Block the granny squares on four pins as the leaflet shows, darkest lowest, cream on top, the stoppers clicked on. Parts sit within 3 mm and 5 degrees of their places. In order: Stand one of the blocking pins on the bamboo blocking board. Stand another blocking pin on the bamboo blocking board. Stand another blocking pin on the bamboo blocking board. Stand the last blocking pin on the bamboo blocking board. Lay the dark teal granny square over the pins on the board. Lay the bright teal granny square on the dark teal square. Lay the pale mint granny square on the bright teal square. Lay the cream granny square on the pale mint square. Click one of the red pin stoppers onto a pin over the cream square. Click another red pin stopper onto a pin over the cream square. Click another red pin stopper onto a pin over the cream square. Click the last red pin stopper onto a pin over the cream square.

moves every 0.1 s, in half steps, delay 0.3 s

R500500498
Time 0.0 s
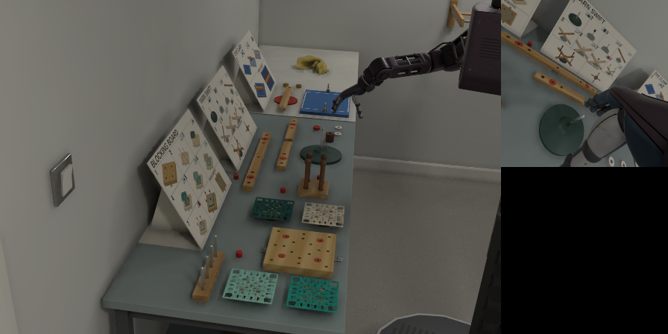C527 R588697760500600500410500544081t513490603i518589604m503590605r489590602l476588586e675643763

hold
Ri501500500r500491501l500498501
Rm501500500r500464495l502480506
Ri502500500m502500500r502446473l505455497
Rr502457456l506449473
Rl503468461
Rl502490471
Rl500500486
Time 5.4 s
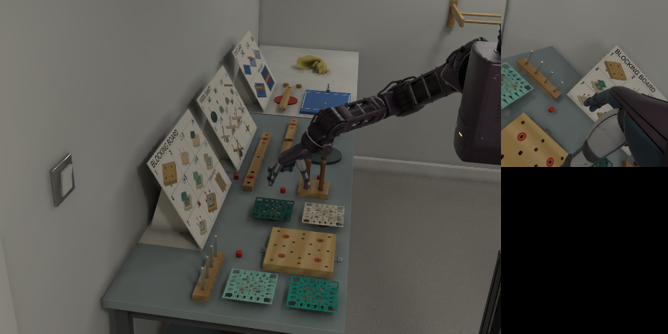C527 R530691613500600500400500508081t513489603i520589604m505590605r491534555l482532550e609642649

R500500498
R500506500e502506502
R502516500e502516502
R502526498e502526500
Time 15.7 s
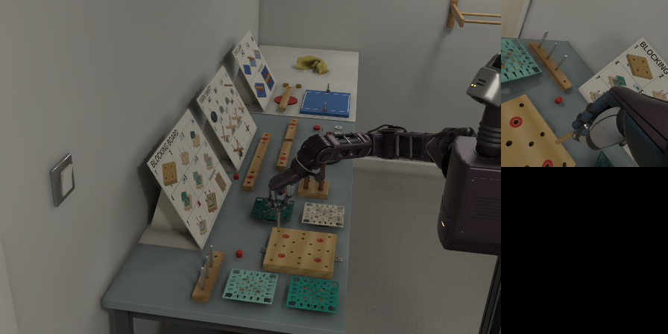C527 R524714620498600501401498490000t513533604i520543606m506547605r492535551l482534546e605680657

R504510500500500498500
hold
hold
R494508500
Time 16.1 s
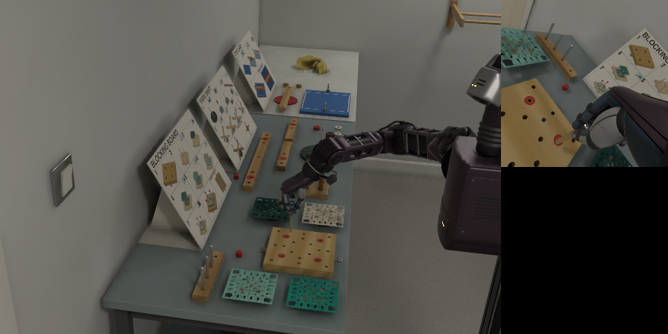C527 R533719624499600500401499490000t513533604i520543606m506547605r492535551l482534546e615678661

R488516503500500502500e494500498
R488520503
R490516504
R492516502
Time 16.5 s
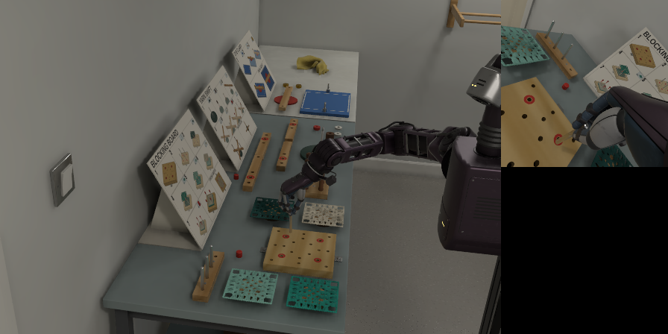C527 R533720624499600500400499490000t513533604i520543606m506547605r492535551l482534546e615678661

R494514502
R496516502
R502522500
R504526498
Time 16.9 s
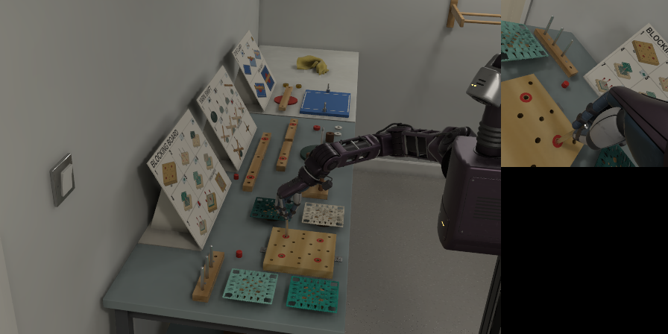C527 R530724625498600500401498490000t513533604i520543606m506547605r492535551l482534546e614679660

R506524498
R504516496
hold
hold
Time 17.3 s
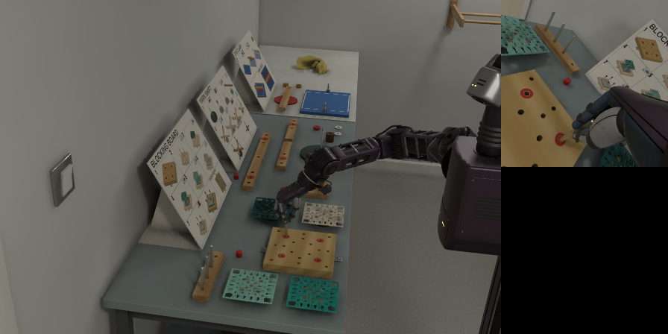C527 R531728625498600500401498490000t513533604i520543605m506547605r492535551l482534546e614680660

hold
R502494498
R504484498
R510476492
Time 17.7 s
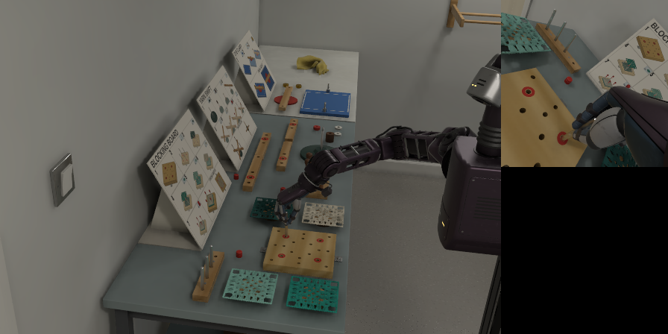C527 R531729625498600500401498490000t513533604i520543605m506547605r492535551l482534546e614681660

R515474487
R511482488
hold
hold
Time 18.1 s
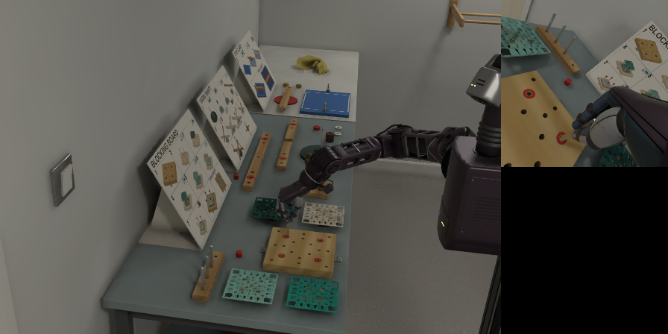C527 R532726625498600500401498490000t513533604i520543606m506547605r492535551l482534546e614680660

hold
hold
R496508502
R492516506502500502500
R492520506
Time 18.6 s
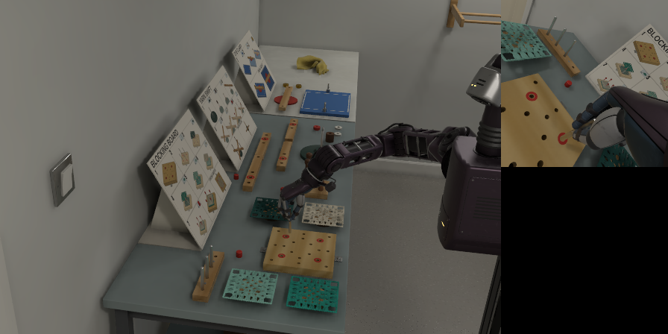C527 R533724624498600500401498490000t513533604i520543606m506547605r492535551l482534546e615679661

R494516506500500502500
R494514504
R494514502
R496518500
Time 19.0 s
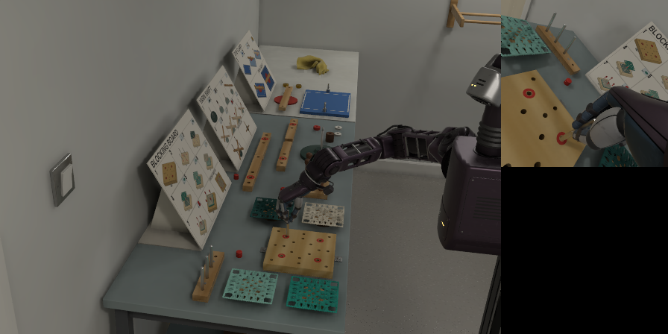C527 R531727625498600501401498490000t513533604i520543606m506547605r492535551l482534546e615680660

R500520498
R504522496
R504520496
R504512496
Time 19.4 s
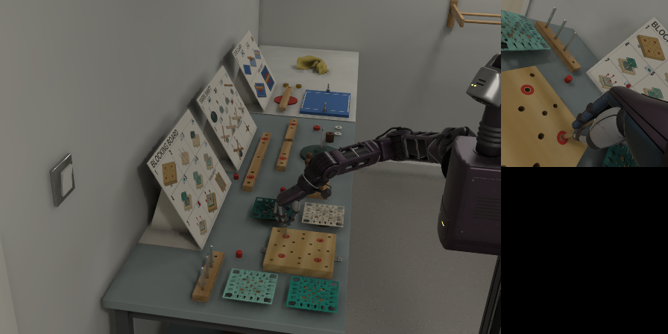C527 R530731626497600500401497490000t513533604i520543606m506547605r492535551l482534546e614682659

R502504498
hold
hold
Rt500502500i499500500m500499500
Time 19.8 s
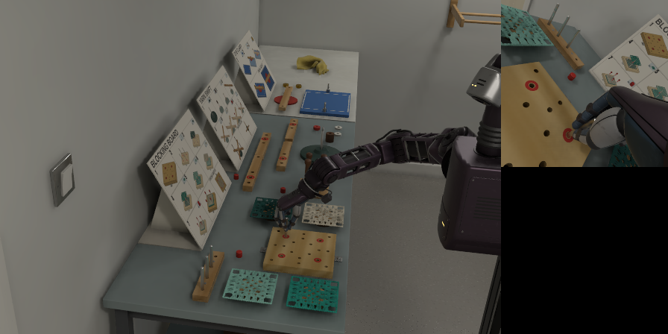C527 R531734625497600500401497490000t513533604i520543606m506547605r492535551l482534546e615683659

Rt500499500i500500501m500499500
Rt500498500i500502500m500502500
Rt500496500i501506501m500505500
Rt500491500i501512500m500511500r500500501l500500501
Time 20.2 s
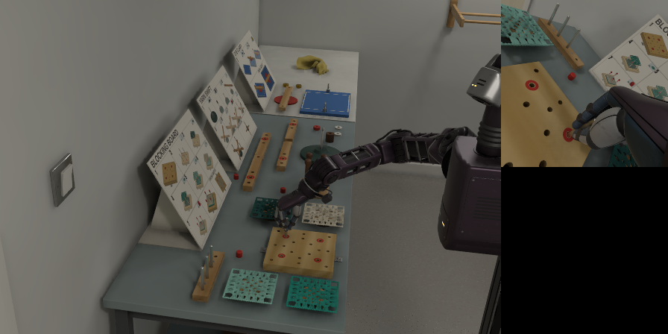C527 R531734625497600500401497490000t513533605i520543606m506547605r492535551l482534546e615683659

Rt500491500i500513498m500510500r500500502
Rt500494500i499511498m500504500r500499503l500500501
Rt500498500i499505499l500500501
Ri500501501r500500502l500500501
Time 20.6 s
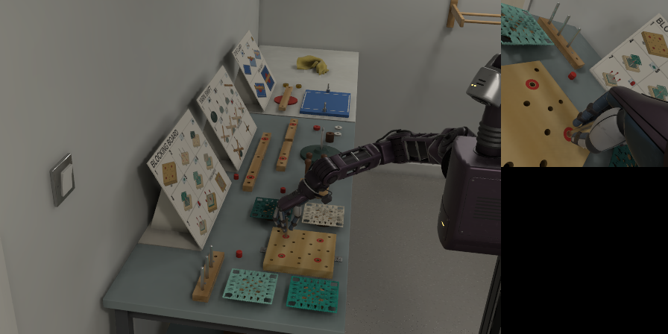C527 R531734626497600500401497490008t513528605i521547607m506552605r492535551l482534546e615683659

Rl501499503
Rr500500501
Rl500500501
Rl500500501
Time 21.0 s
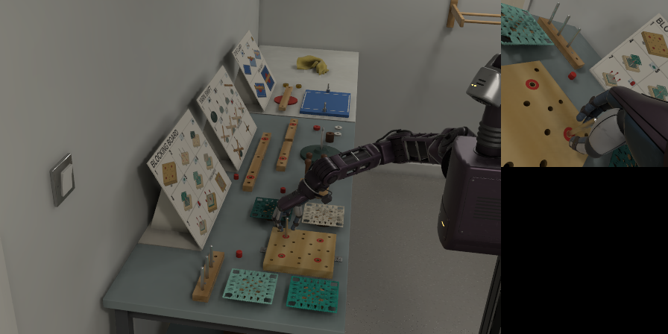C527 R531734626497600500401497490021t513523605i520557605m506556605r492534554l482534548e615683659

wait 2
R500482498
R498462496
R487444487
R471440475
R442450457500500498500
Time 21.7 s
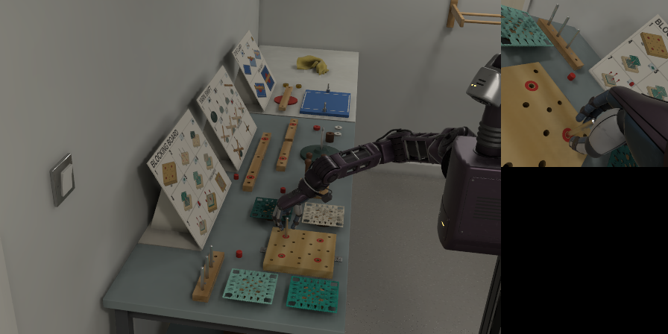C527 R531732626497600500401497490021t513523605i520556606m506556605r492534555l482533550e615683659

R421470442
R411484432
R409488430
R409488430
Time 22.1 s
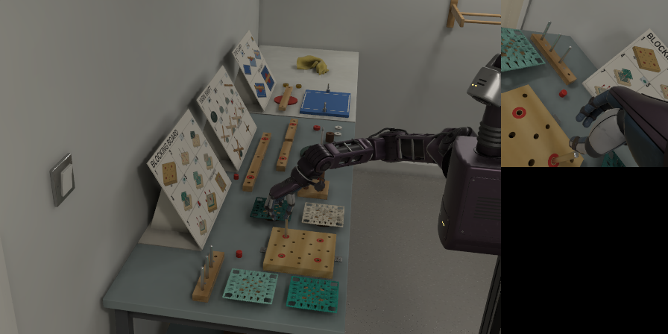C527 R523722620498600500401498490021t513523605i520556606m506556605r492534555l482533550e607682657

R409488430502500500500
R411490430e416486422
R411490430500500500500
R415494434
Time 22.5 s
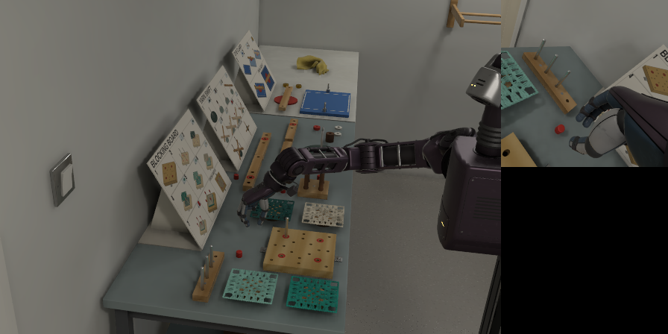C527 R504719606499600500401499490021t513523605i520556606m506556605r492534555l482533550e588686644

R423498440
R442506455
R465512472
R484512489
